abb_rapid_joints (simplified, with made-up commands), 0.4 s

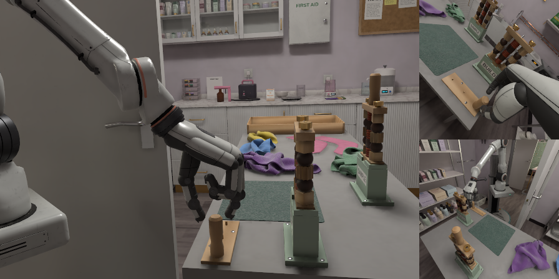R joints 61 3 128 39 24 -70, 369 -409 905, -1 0 -100, 81 -59 0, 22, tips 21 36 177, 23 96 178, 8 62 105, -14 57 94, -30 55 85. Torso joints 465. Base. Camera -71 -904 1187, 65 74 -20, 74 -67 -5
MoveAbsJ [61.3,3.4,127.5,39.3,24.1,-70.4], v10, fine, tool0;
g_MoveTo 21.6;
Set_thumb [21.1,36.3,176.5];
Set_index [23.4,96.1,178.2];
Set_middle [7.9,62.3,105.4];
Set_ring [-14.1,57.2,93.8];
Set_little [-30.4,55.3,84.5];
Set_torso [465.0];
Set_base [0.0,0.0,0.0];

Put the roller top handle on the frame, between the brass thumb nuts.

MoveAbsJ [61.4,5.4,128.5,46.0,21.9,-76.4], v80, fine, tool0;
Set_thumb [21.8,36.5,176.5];
Set_index [23.2,96.3,178.1];
Set_middle [8.7,62.1,105.3];
Set_ring [-14.1,56.9,94.2];
Set_little [-30.0,55.3,84.6];
